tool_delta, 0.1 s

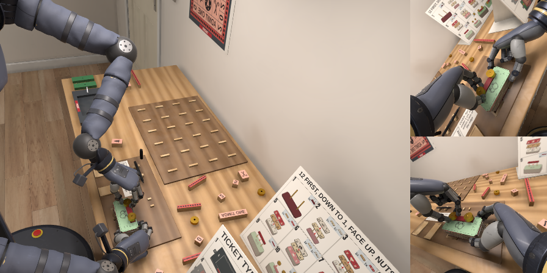R -143 844 562, -35 57 74, 91 0 42, 45, tips 15 15 124, 24 76 125, 6 76 125, -10 43 56, -22 42 51. L -164 810 638, 0 100 0, -99 0 12, 15, tips 17 -31 124, 24 -62 125, 5 -60 124, -10 -40 62, -21 -39 56. Base. Camera 882, 6 64 77, 100 -10 0

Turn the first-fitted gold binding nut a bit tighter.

R500500500500500500485t503527494i499487498m500487496r500500500l500500500 L501499499500500548485t501472489i498515495m501511495r500500497l501499499 B500500500
